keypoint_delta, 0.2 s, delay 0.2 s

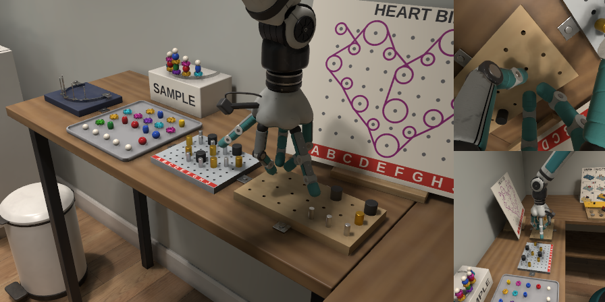R 91 416 727, -1 100 0, 75 0 66, 18, tips 0 -17 146, 112 -36 130, 10 14 146, -10 14 146, -111 -36 131. Base. Camera 1280, 0 47 88, 100 1 0

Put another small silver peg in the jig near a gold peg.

R550500413499500507501500490t500502500i499501501m499499500r501498500l499499499 B500500500
